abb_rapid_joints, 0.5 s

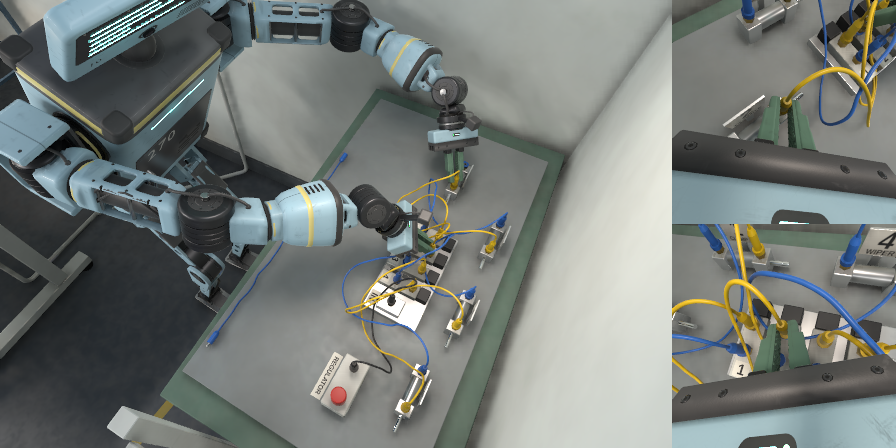R joints 115 -5 -107 43 -104 39 37, 746 67 82, 63 29 -72, 42 -91 0, 11. L joints 110 40 -91 55 -60 48 -49, 726 284 81, 45 -53 -72, -76 -64 0, 11. Torso joints 400. Base. Camera 798 -427 939, -27 44 -86, 87 49 -1
T_ROB_R: MoveAbsJ [115.4,-5.1,-106.7,43.3,-104.2,38.9,36.9], vmax, fine, tool0;
T_ROB_R: g_MoveTo 10.7;
T_ROB_L: MoveAbsJ [109.6,40.4,-91.1,55.3,-59.6,48.4,-49.0], vmax, fine, tool0;
T_ROB_L: g_MoveTo 11.4;
Set_torso [400.2];
Set_base [0.0,0.0,0.0];

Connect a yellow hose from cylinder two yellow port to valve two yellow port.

T_ROB_R: MoveAbsJ [114.2,-7.2,-105.5,38.4,-101.4,40.0,31.8], vmax, fine, tool0;
T_ROB_R: g_MoveTo 0.4;
T_ROB_L: MoveAbsJ [107.8,38.1,-91.5,51.4,-59.8,49.4,-50.4], vmax, fine, tool0;
T_ROB_L: g_MoveTo 0.4;
Set_torso [399.0];
Set_base [0.1,0.2,0.0];
